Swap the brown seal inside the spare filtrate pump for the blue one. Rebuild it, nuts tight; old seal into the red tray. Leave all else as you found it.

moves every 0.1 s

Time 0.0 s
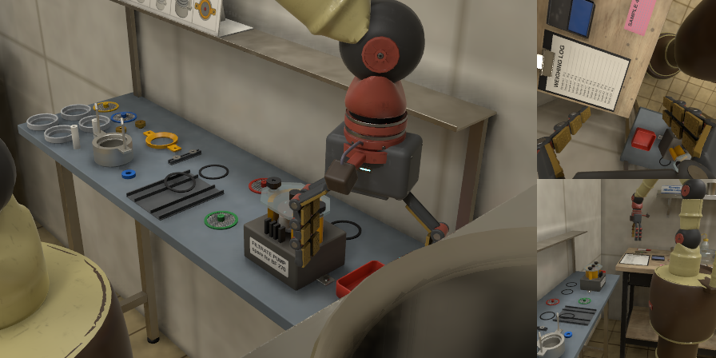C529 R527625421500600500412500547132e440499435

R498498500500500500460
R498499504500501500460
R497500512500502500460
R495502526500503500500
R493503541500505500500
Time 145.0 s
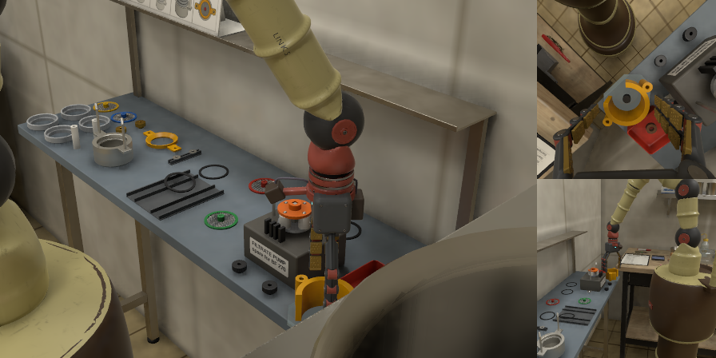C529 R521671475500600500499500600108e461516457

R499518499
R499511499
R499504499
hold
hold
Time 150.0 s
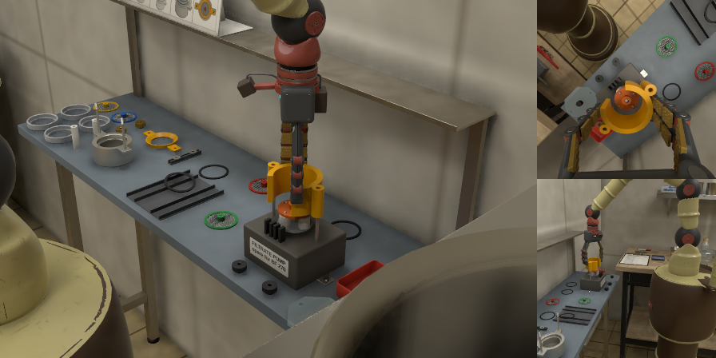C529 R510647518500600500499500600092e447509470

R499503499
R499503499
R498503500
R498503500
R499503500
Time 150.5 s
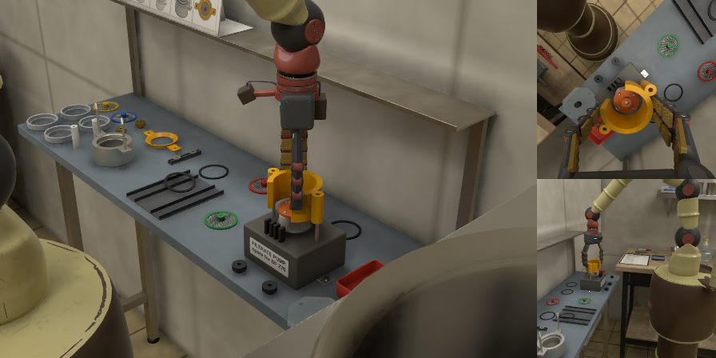C529 R510650518500600500499500600092e448510471

R499502499
R499502499
R499503499
R499503500
R499503500
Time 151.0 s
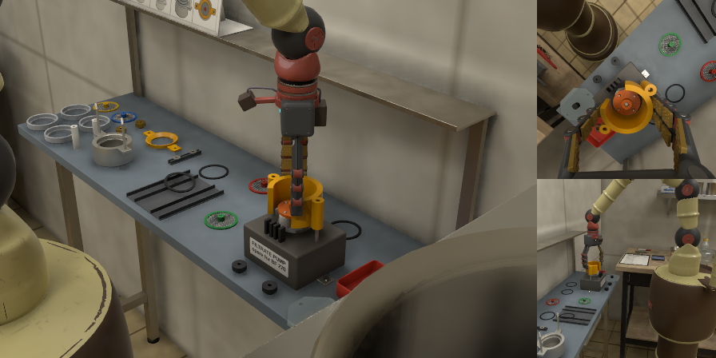C529 R510653518500600500499500600092e449511472

R499503500
R498503499
R499502499
R499502499
R499503500
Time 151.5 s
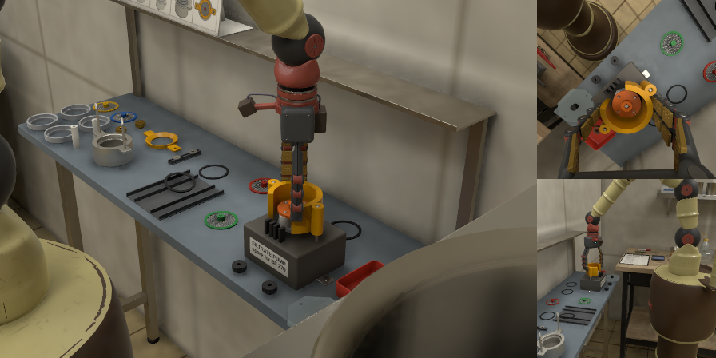C529 R510656518500600500499500600092e450512473

R498503500
R498503500
R499503499
R499503499
R499503499
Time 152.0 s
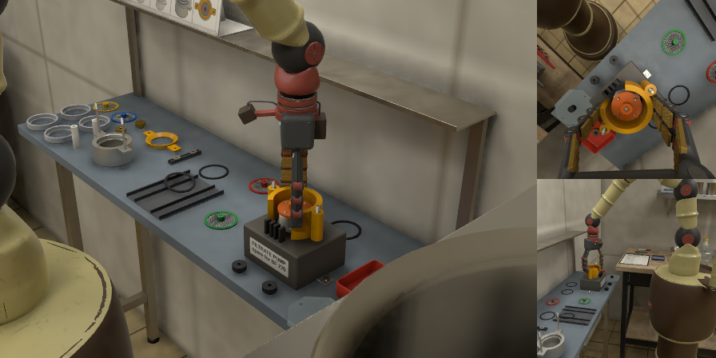C529 R510658518500600500499500600092e452513474

R499503500
R499502500
hold
hold
R499497500
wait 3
R499498499500500500516
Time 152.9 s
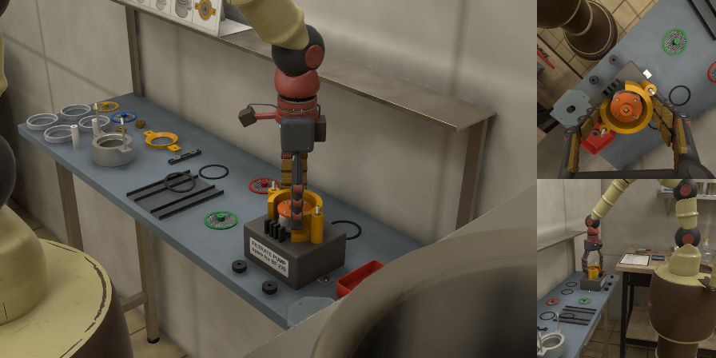C529 R511659518500600500499500600092e452514474

hold
hold
hold
hold
hold
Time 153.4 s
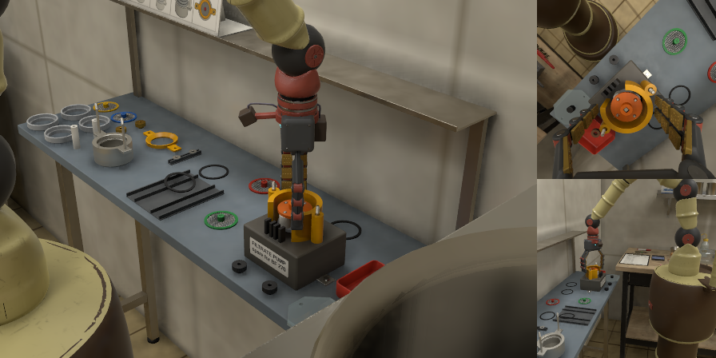C529 R511659518500600500499500600108e452514474

R498496500
R498489500
R499480496500499500500
R501472488500497500500
R504469476500495500500
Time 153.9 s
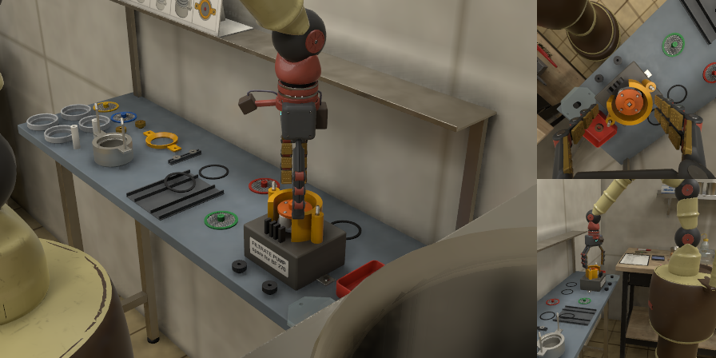C529 R511651516500600500496500600108e449511471

R509472463500491500500
R511479452500487500500
R513486448500485500500
R512492449499485500500
R511500453499485500500
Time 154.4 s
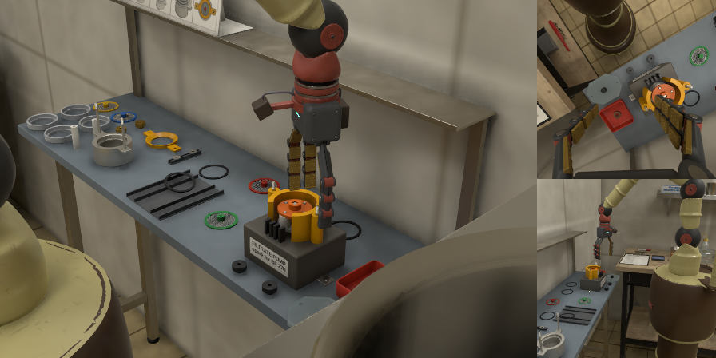C529 R517644492500600501474499596108e445505459

R509510458498485500500
R508521464499484500500
R507531471499484499500
R504541478499484499500
R502546484499485499500
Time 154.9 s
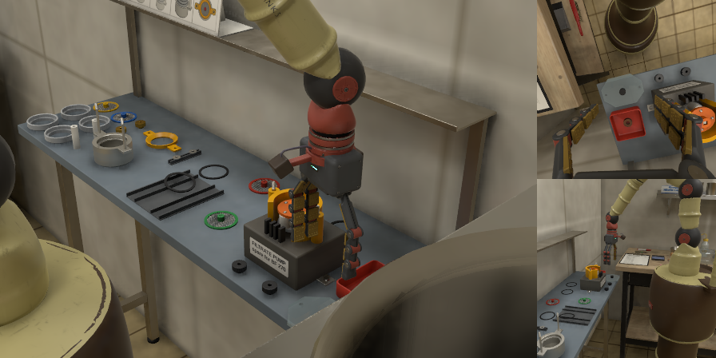C529 R521656478500600501451499587108e453509455

R501547490499485499500
R500542494499487499500
R499531498500490499500
R499519500500493499500
R499507500
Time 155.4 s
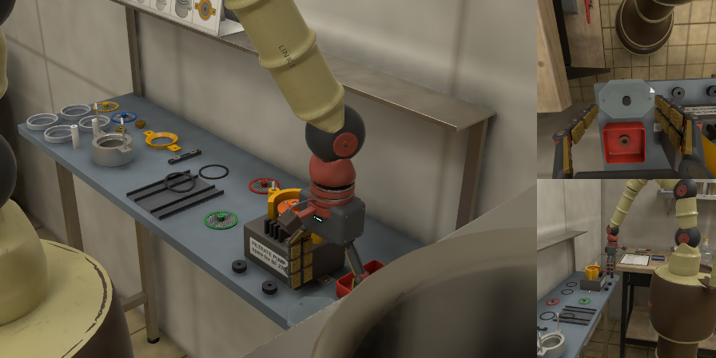C529 R522675475500600500434500575108e464519457

hold
hold
R498505500500501500460
R498511500500501500460
R498514499500501500460
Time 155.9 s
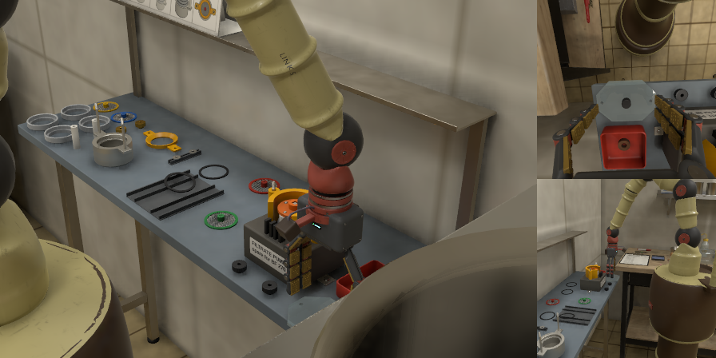C529 R521678475500600500434500575107e466521458

R499511499
R499506499500500500460
R499501500500500500460
R499498500500500499460
R498498500500500499460
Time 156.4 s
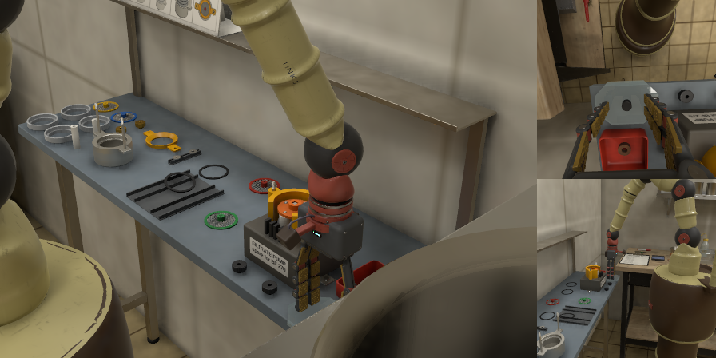C529 R522681475500600500434500576071e468523459

R498498499500500500464
hold
hold
R499499500
hold
hold
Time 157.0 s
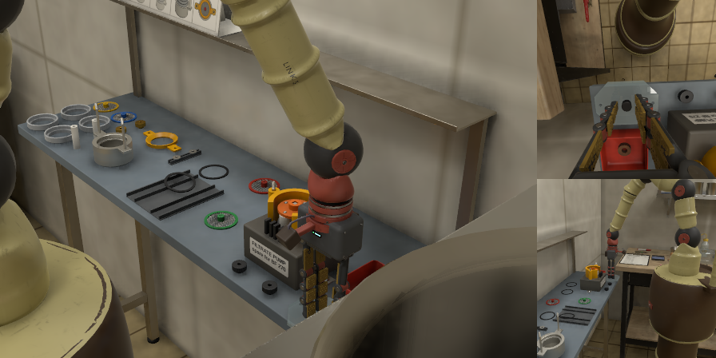C529 R521681475500600500434500576035e468523459

R499498500500500500479
hold
hold
R498498499
hold
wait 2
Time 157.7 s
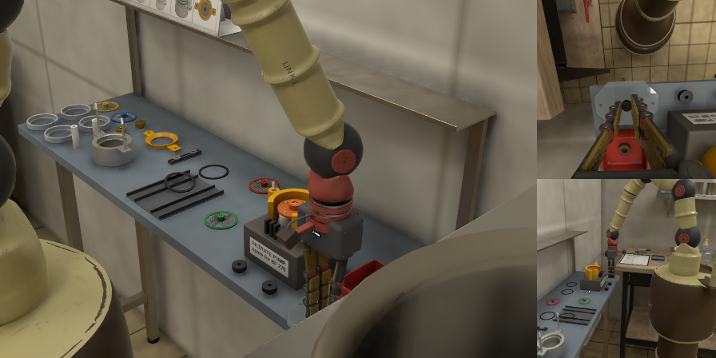C529 R521681475500600500434500576019e468522459

hold
R499497500
R499490500
R499480500
R498464502
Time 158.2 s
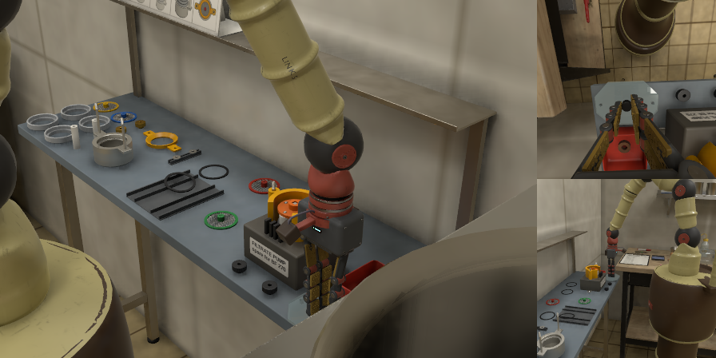C529 R521678475500600500434500576018e466521458

R497451504
R496442510
R495441515500500500500
R493446523
R491452531
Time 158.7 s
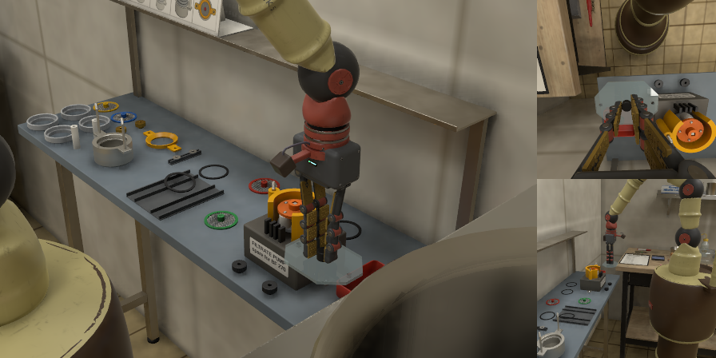C529 R520652481501600500435501576018e450508456

R489462539
R488471546
R486481552
R485488555
R485497553
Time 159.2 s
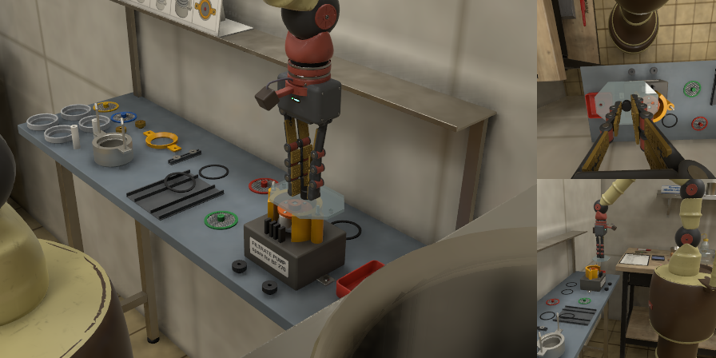C529 R514639504500600499435501576018e443505462

R487505546
R491513530
R495515514
R498511503
hold
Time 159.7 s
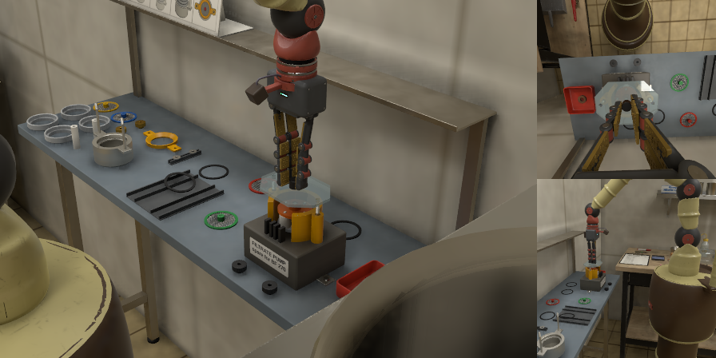C529 R510645518500600499434500576018e446508469

hold
hold
hold
hold
R499499499
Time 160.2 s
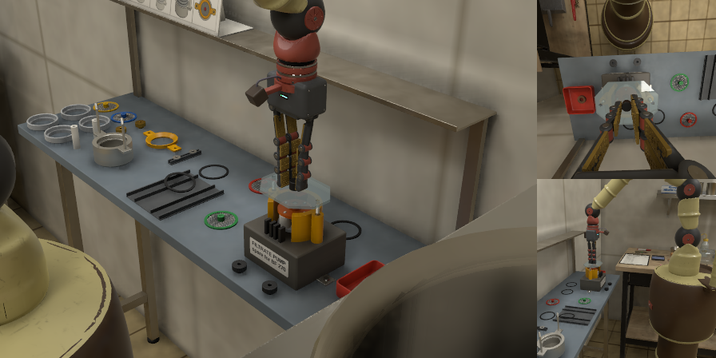C529 R510645518500600500434500576018e446508469

R499500499
R499501499
R499501500
R499502500
R498502499
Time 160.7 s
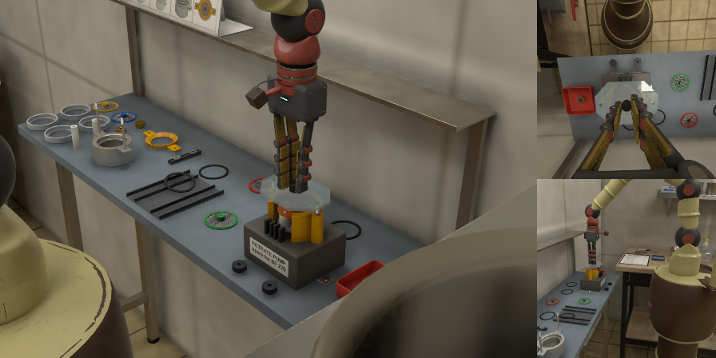C529 R510646518500600500434500576018e446508470

R498503499
R499503499
R499503499
R500503499
R500503499
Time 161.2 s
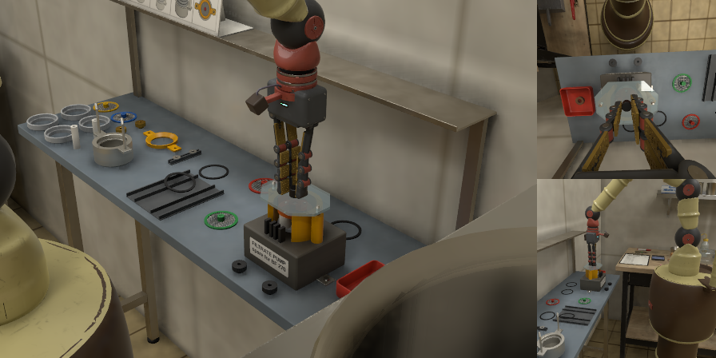C529 R510649518500600500434500576018e447509471

R500503500
R499501501
R497499501
R496499500
R497500498
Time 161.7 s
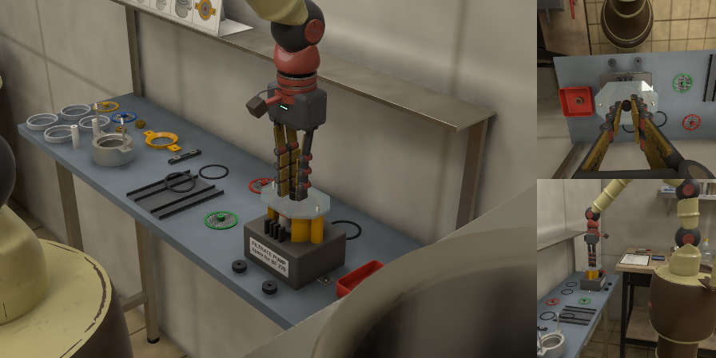C529 R510650518500600500434500576018e448510471

R498500497
R499500498
R501498499500500500500
R500499500
R499499500
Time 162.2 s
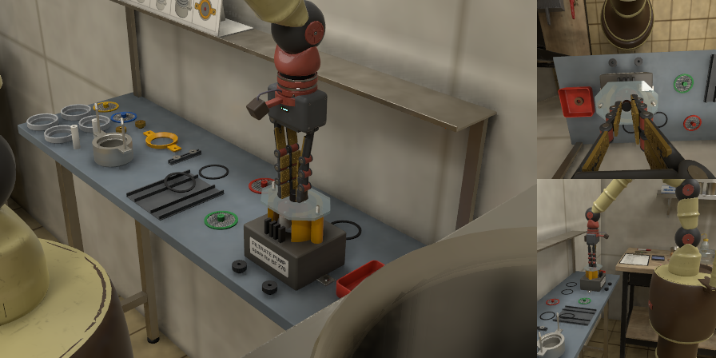C529 R511650518500600500434500575018e448510471

R498500500
hold
hold
R498500500500500500517
hold
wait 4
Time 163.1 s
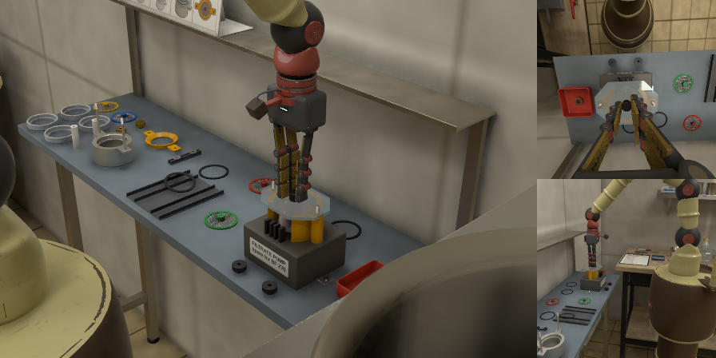C529 R510650518500600500434500575018e448510471

hold
hold
hold
hold
hold
R499498499
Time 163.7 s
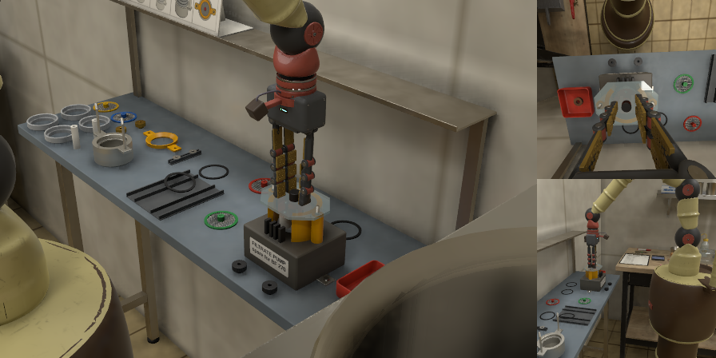C529 R510651518500600500434500575035e448510471

R499495499
R499490499
R497484495
R493480487
R488481477
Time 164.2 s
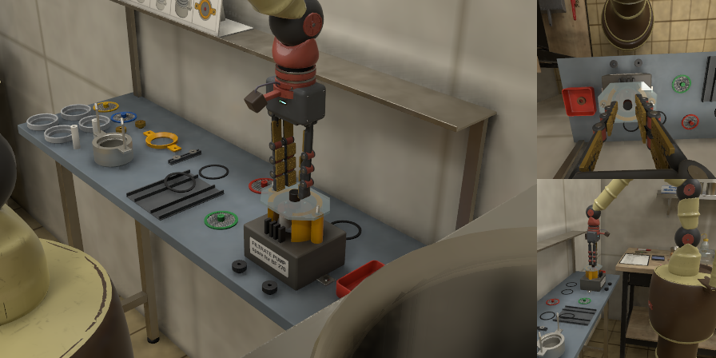C529 R510646516500600500434500575035e445508468

R483485467
R482495464
R484504468
R487517475
R490528480
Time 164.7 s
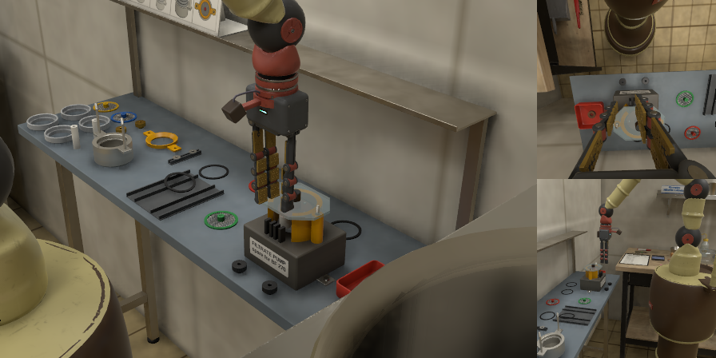C529 R502645501500600500434500575035e438504460

R492539484
R494546488
R495549491
R497547494
R498538497
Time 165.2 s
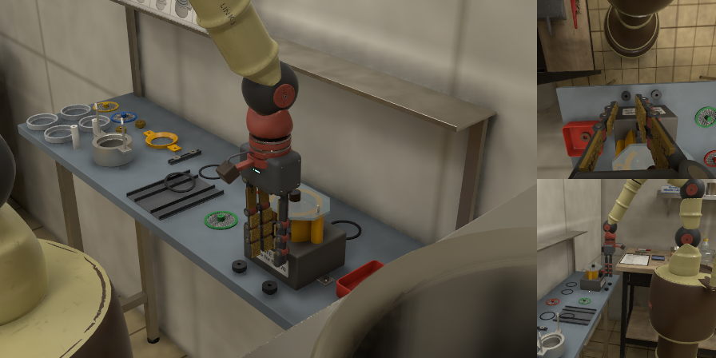C529 R500666496500600500434500575035e449512465

R499526499
R499514500
hold
hold
hold
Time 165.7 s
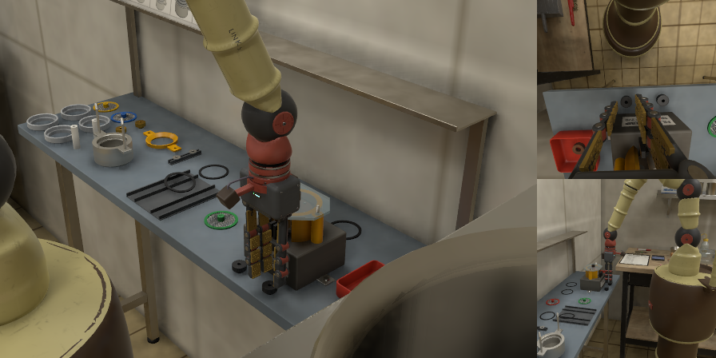C529 R500676495500600500434500575035e454516468

hold
R499505499
R499512499
R499515499
R500512500
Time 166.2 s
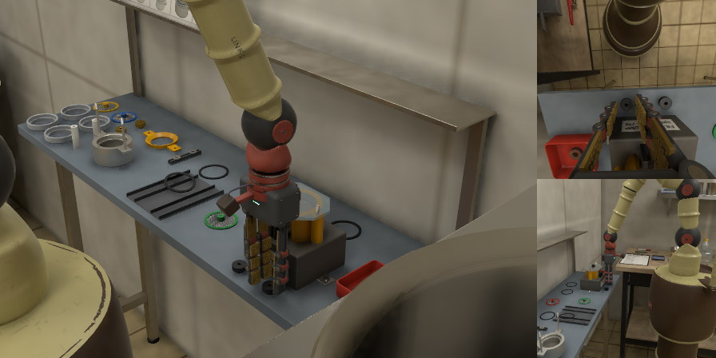C529 R500680495500600500434500575035e456519469

R499506499
hold
hold
R499498500
hold
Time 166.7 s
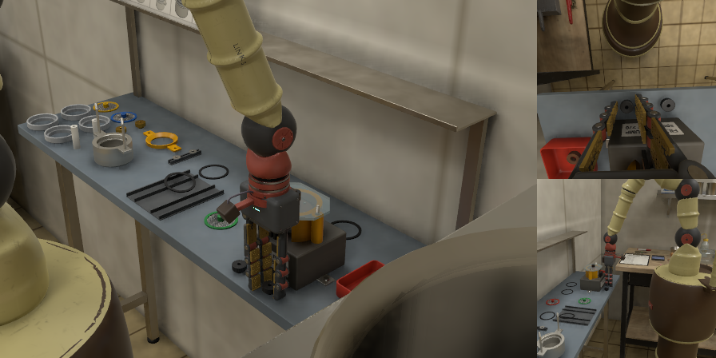C529 R500682495500600500434500575035e457520470

R499499500500500500484
hold
hold
hold
hold
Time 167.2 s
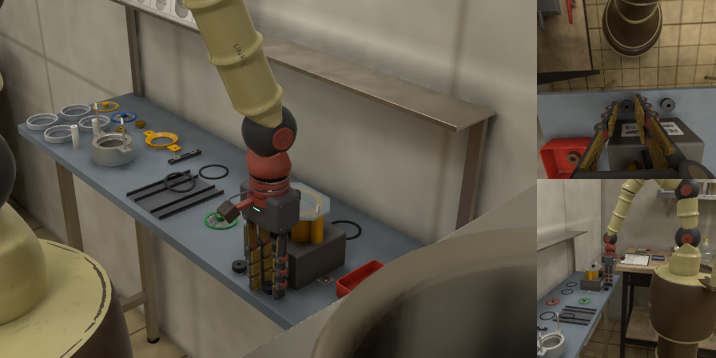C529 R500682495500600500434500575028e458520470

hold
hold
hold
R499494500500500500495
R499486500
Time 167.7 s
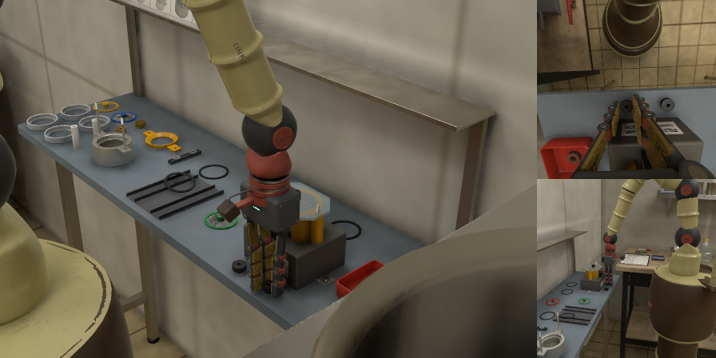C529 R500681495500600500434500575024e457520470

R499472500
R499458500
R501446500500499500500
R502440501500498500500
R505442503500498501500
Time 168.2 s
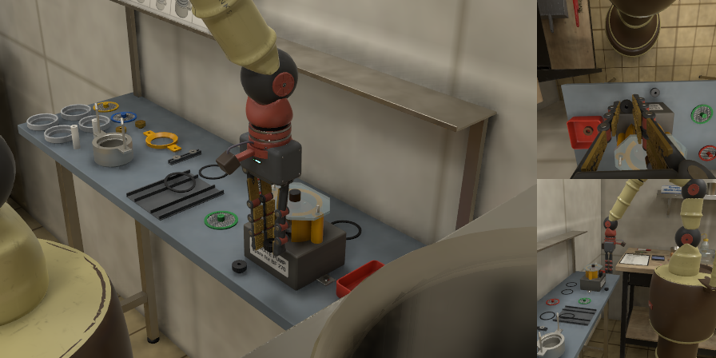C529 R500658496501600500433500574024e445509463

R508448506500498501500
R516461510500498501500
R524476515499498501500
R532488520499498500500
R537494523500498500500
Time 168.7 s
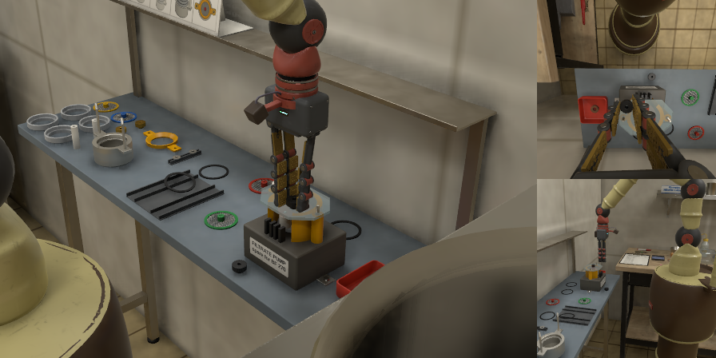C529 R510645502500600499431500572024e443505462

R533498520
R521504512
R508505505
R501502501
hold
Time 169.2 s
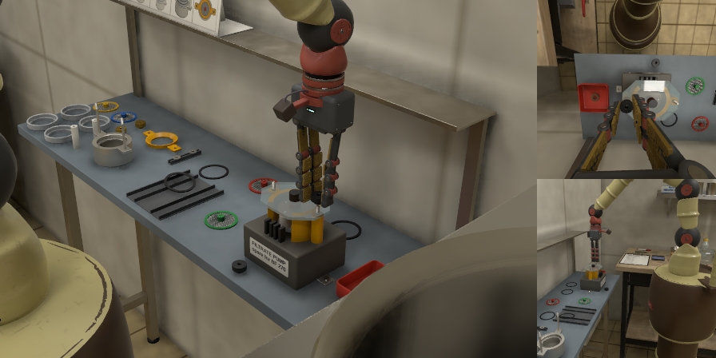C529 R520646508500600500430500571024e451509466

hold
hold
R499499500500495500500
R499500500500475500500
R498502500500452500500
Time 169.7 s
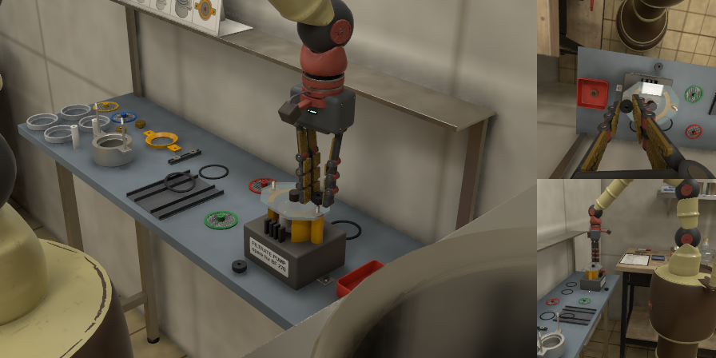C529 R520647508500600500416500554024e451509466

R499502500500439499500
R499501500500436499500
R498500500500436500500
R496500500500436500500
R497499499500436500500
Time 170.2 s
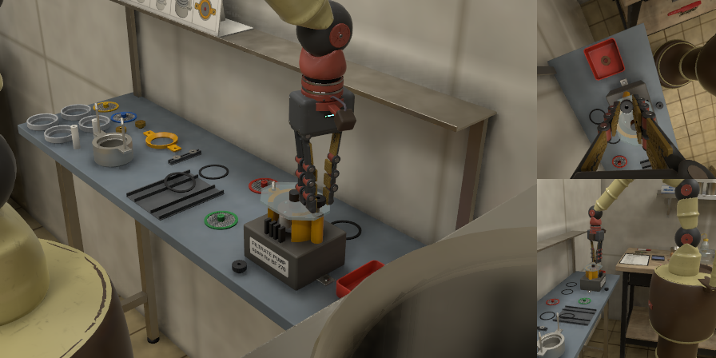C529 R519648508500600500414500450024e451510467

R497499498500436499500
R499500498500436500500
R499500499500436500500
R499501499500436500500
R498501500500440499500
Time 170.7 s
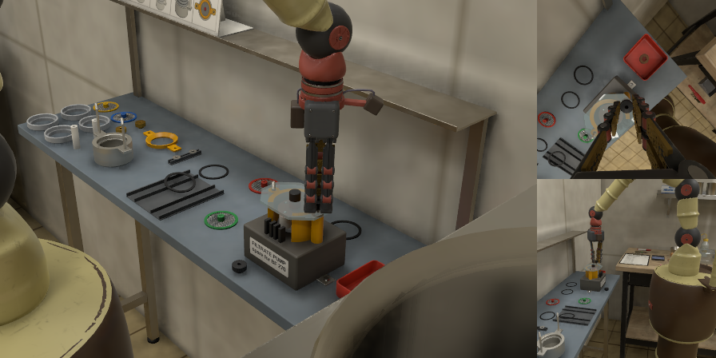C529 R520649508500600500507500400024e452510467

R498501500500460500500
R499501500500483500500
hold
R499499500
hold
hold
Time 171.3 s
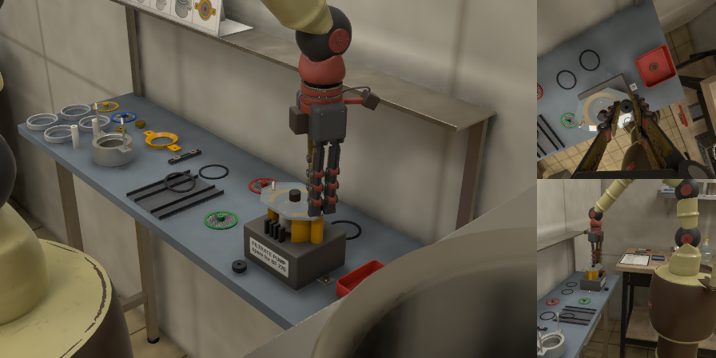C529 R519650508500600500531500405024e452510467

R499498500500525500507
R499498500500550500500
R499498500500564500500
R499498500500564500500
R500498500500565500500
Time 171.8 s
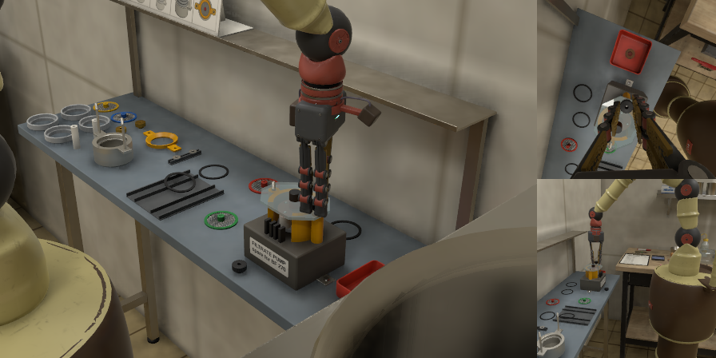C529 R519650508500600500447500415024e452510467

R500498500500565500500
R500498500500565500500
R500498499500565500500
R499498499500565500500
R499498499500565500500
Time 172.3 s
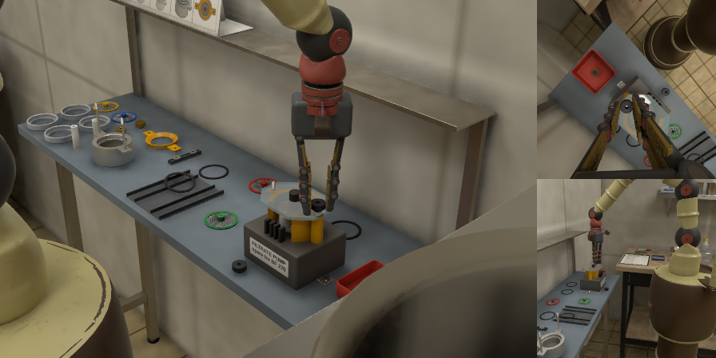C529 R520650508500600500401500512024e452511467

R499498499500565500500
R499498499500565500500
R499498499500565500500
R499498499500564500500
R499497499500564500500
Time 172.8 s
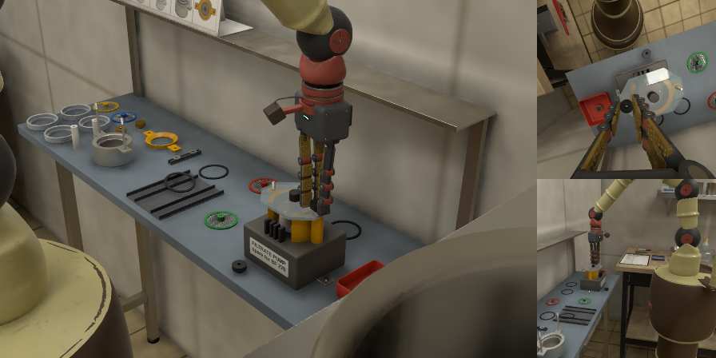C529 R520650508500600500467500595024e452511467

R499497499500565500500
R499497499500565500500
R498497499500565500500
R498497500500565499500
R498497500500565500500
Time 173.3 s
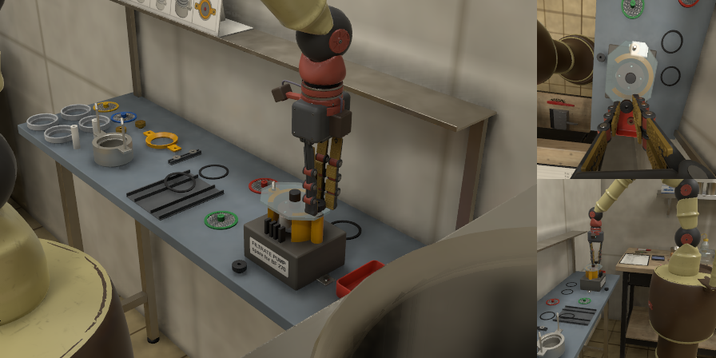C529 R519650508500600500571500570024e452510467

R498497500500565500500
R498497500500565500500
R498497500500565499500
R499497500500565499500
R499497500500565500500
